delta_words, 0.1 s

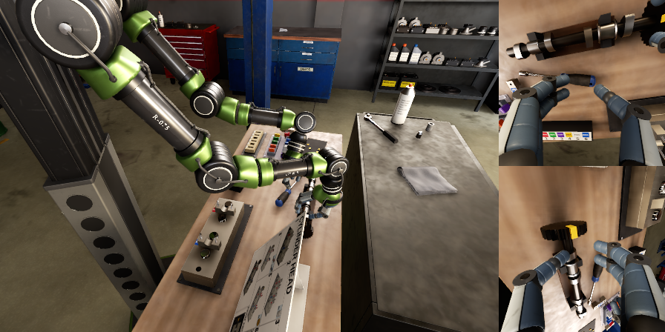R 181 689 608, -47 87 16, -82 -50 28, 36, tips 0 -27 145, 12 26 147, -12 26 147. L 148 662 739, 4 100 6, -57 7 -82, 36, tips 0 27 145, 12 -26 147, -12 -26 147. Base. Camera 1599, -2 62 79, 100 2 0

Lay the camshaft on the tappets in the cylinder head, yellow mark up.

R right 0 tipaway 0 close 1t500500500i500500500m500500500 L right 31 up 1 near 8 tipnear 3 ccw 30 tipleft 2 open 1t500501501i500500500m500500500
